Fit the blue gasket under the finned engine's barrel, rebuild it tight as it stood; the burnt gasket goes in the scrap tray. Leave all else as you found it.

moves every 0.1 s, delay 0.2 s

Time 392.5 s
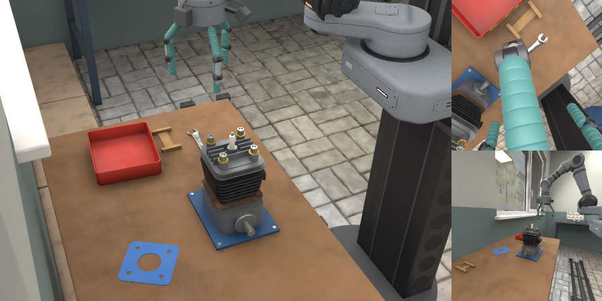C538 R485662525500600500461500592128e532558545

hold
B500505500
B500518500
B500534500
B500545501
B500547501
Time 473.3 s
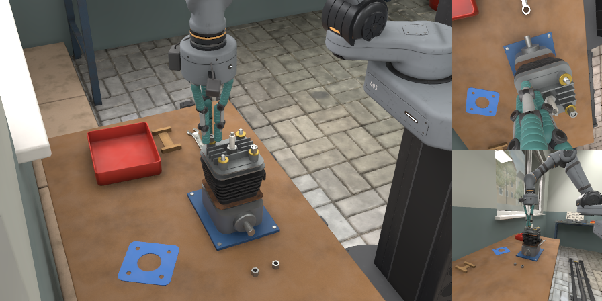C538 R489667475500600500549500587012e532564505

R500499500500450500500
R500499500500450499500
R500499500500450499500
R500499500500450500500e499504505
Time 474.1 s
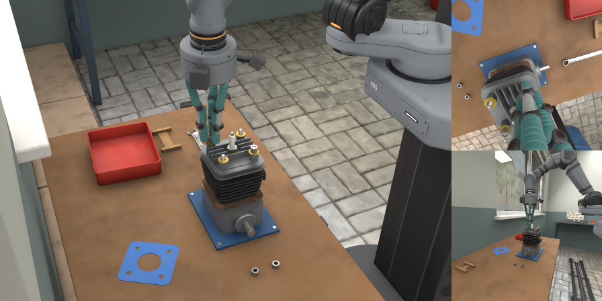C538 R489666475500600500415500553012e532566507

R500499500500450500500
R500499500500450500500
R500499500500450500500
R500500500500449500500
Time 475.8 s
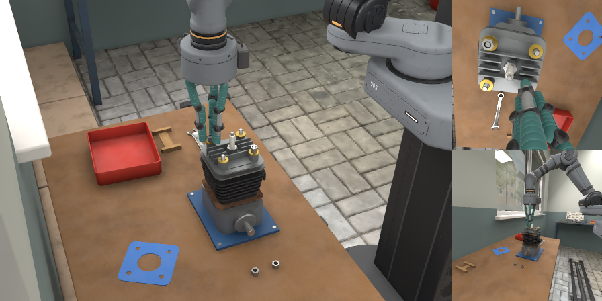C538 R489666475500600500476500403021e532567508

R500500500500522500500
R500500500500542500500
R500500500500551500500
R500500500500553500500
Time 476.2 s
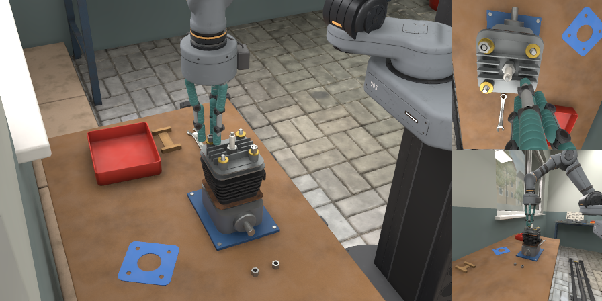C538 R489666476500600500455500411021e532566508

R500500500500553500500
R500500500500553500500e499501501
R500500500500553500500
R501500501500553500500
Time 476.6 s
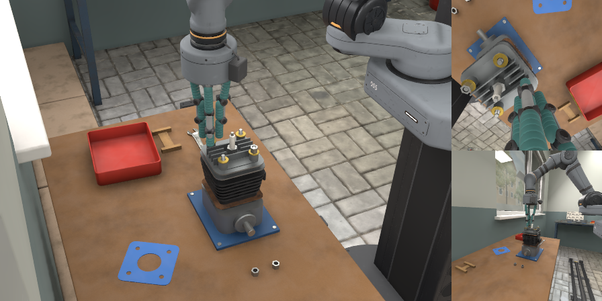C538 R489666475500600500404500471021e532566507

R500500500500553500500
R500500500500553500500
R500500500500552500500
R500500500500552500500
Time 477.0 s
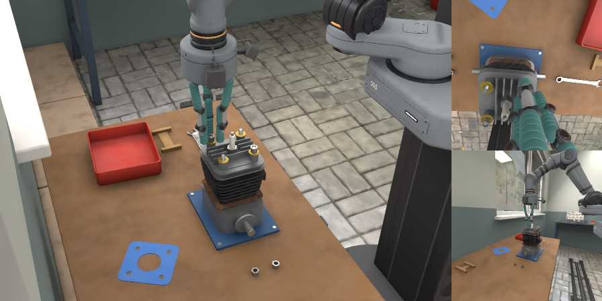C538 R489666475500600500413500549021e532566507

R500500500500553500500
R500500500501553500500
R500499500501553500500
R500500500500553501500
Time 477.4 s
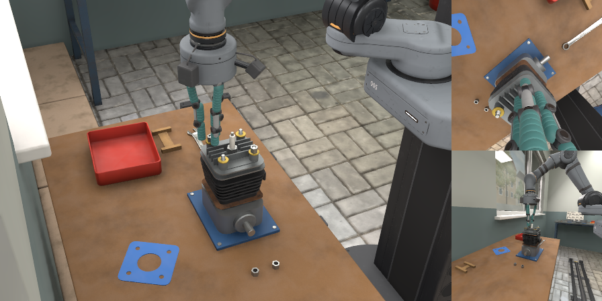C538 R489666476500600500475500597021e532565506

R500500500500553501500
R500500500500552500500
R500500499500552500500e500501500
R500500499500553500500
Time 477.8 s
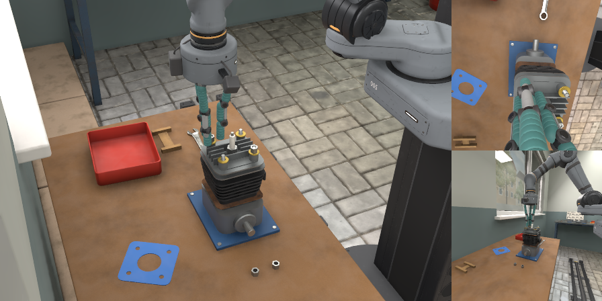C538 R490666476500600500552500585021e532564505

R500499501500553500500
R500500500501553500500
R500501500501553500500
R500500500501553501500
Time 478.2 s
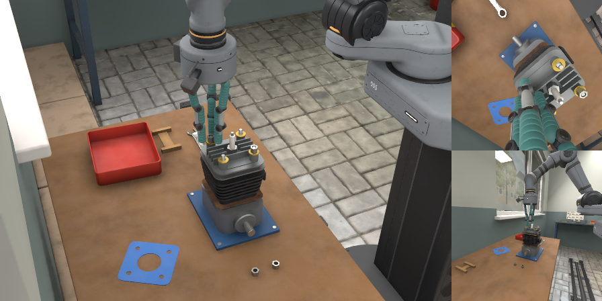C538 R489666476500600499598500521021e532564504

R500499500500553501500
R501500500500549500500
R500500500500530500500
R500500500501510500500
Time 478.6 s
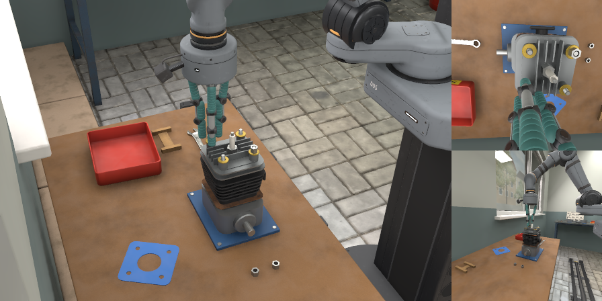C538 R490666476500600500583500445021e533563503

R500500500
R500500500500500500479
hold
hold
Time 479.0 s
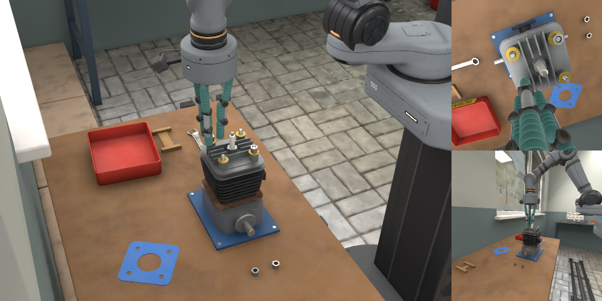C538 R490666475500600500572500431021e533563502

hold
hold
hold
R500500500500496500500
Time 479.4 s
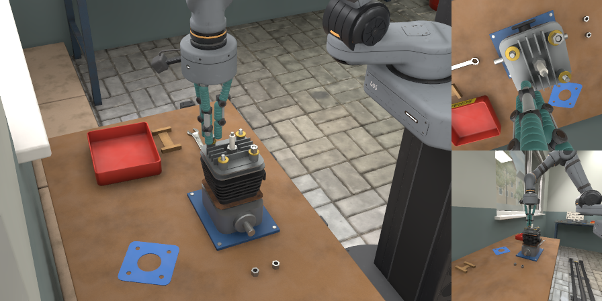C538 R489666476500600500572500431012e533563502

R500500500500477500500
R500500500500458500500
R500500500500449500500
R500500500500447500500
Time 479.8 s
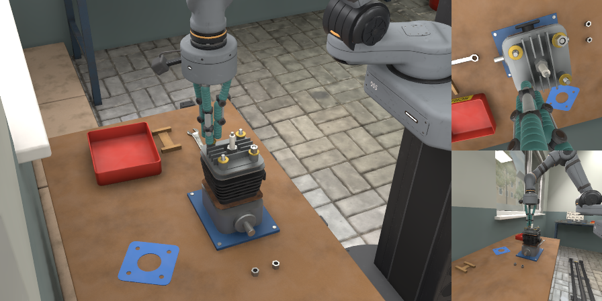C538 R489666476500600500587500450012e533563503

R500500500500447499500
R500500500500447499500
R500500500500448500500e499503507
R500500500499448500500
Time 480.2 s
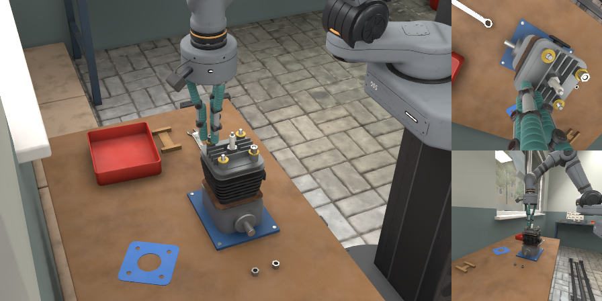C538 R489666475500600500593500537012e532564504

R500500500499447499500
R500500500500447499500
R500500500500447500500
R500500500499447500500
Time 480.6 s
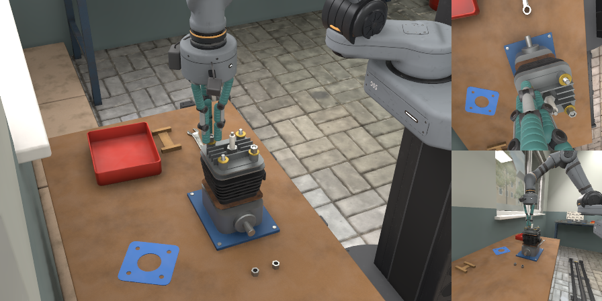C538 R489666475500600500547500588012e532565506

R500500500500447500500
R500500500500447500500
R500500500500447499500
R500500500500447499500
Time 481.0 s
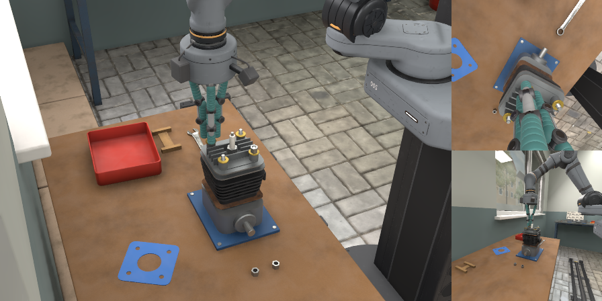C538 R489666475500600500469500595012e532565507

R500500500500448500500
R500500500500448500500
R500500500500447500500
R500500500500447500500
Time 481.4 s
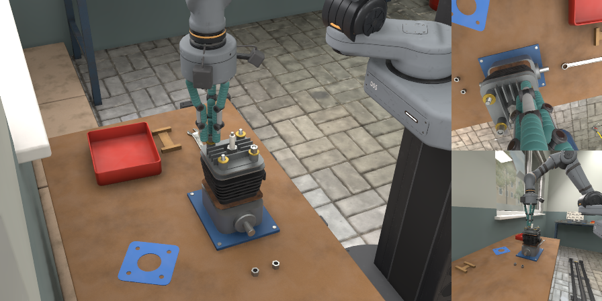C538 R489666475500600500410500544012e532566507

R500500500500447500500
R500500500500447499500
R500500500500447499500
R500500500500447500500
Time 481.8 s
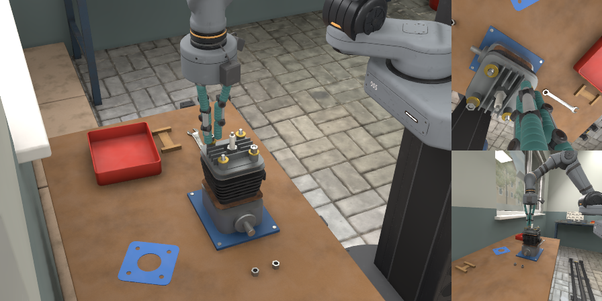C538 R489666475500600500406500465012e532566507

R500500500500447500500
R500500500500451500500
R500500500500470500500
R500500500500490500500
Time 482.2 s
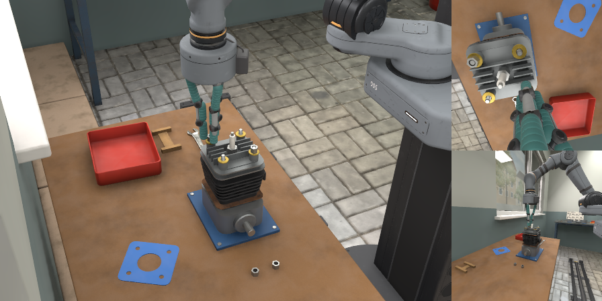C538 R489666475500600500460500408012e532566508

hold
hold
R500500500500500500510
R500500500500500500509
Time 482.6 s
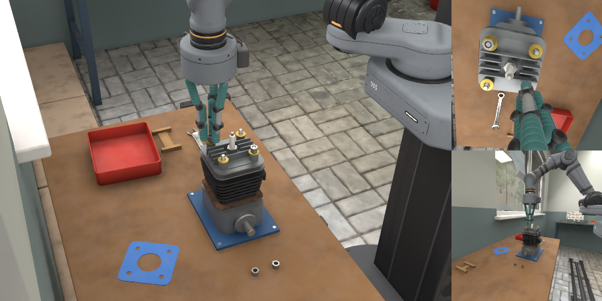C538 R489666475500600500476500403012e532566508

hold
hold
R500500500500512500500
R500500500500533500500e500502502
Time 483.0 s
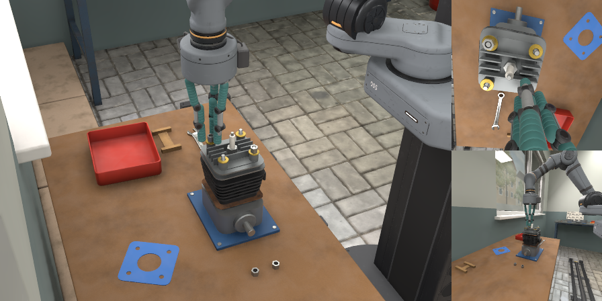C538 R489666475500600500476500403021e532566508

R500500500500548500500
R500500501500553500500
R500500500500553500500
R500500499500553500500
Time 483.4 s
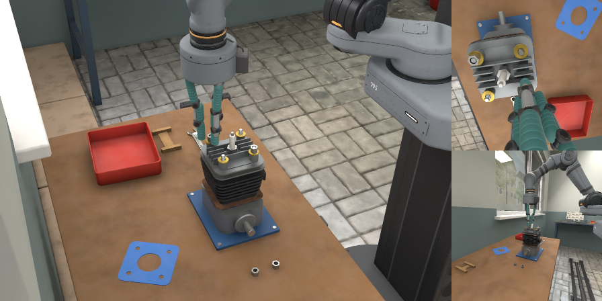C538 R489666476500600500430500428021e532567508

R500500500500553500500
R500500500500552500500
R500500500501552500500
R500500500501553500500
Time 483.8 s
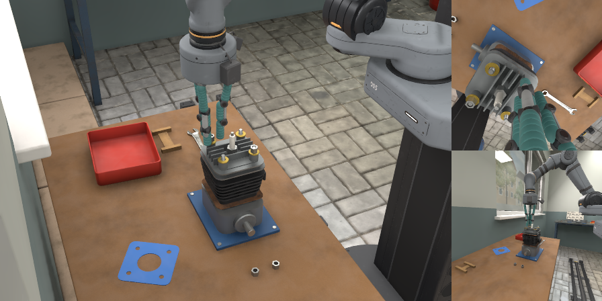C538 R489666476500600500400500501021e532566507

R501501500500553501500
R500500500500553501500
R500499500500553500500
R500500500500553500500e499501501
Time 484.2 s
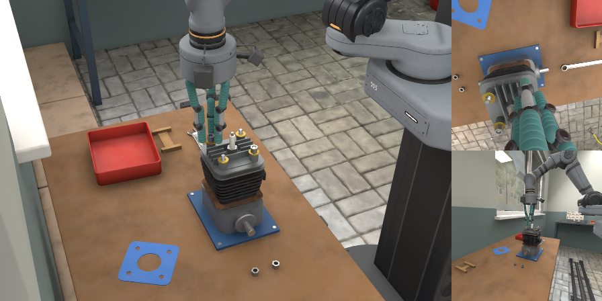C538 R490666476500600500431500573021e532565506

R500501500500552500500
R500500501500552500500
R500500500500553500500
R500500499501553501500
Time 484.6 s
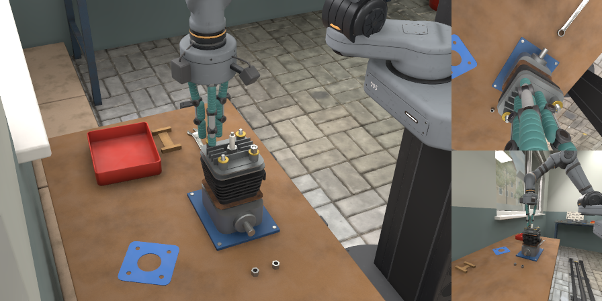C538 R489666476500600500504500600021e532565506

R500500500501553500500
R500500500500553500500
R500500500500553501500
R500500500500552501500
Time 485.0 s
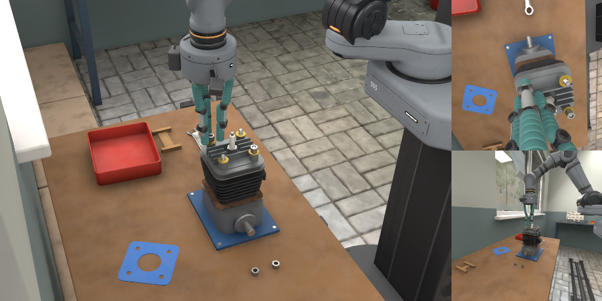C538 R489666476500600500575500566021e532564505

R501500500500552500500
R500500500501553500500
R500500500501553500500
R500500500500553500500e500500499
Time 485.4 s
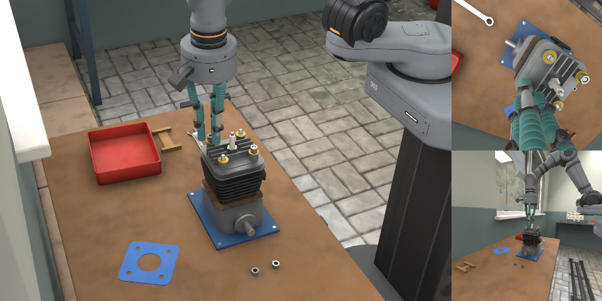C538 R489666476500600499600500492021e533563503

R500499500500541500500
R500499500500519500500
hold
hold
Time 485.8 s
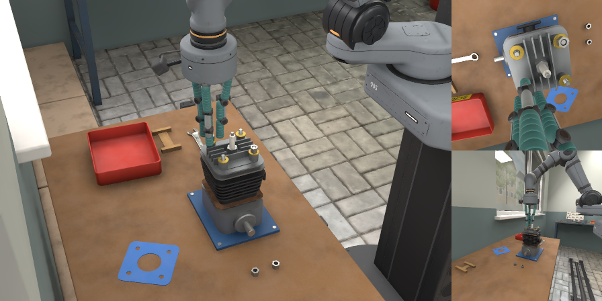C538 R489666476500600500573500432021e533563503

R500500500500500500479
hold
hold
hold
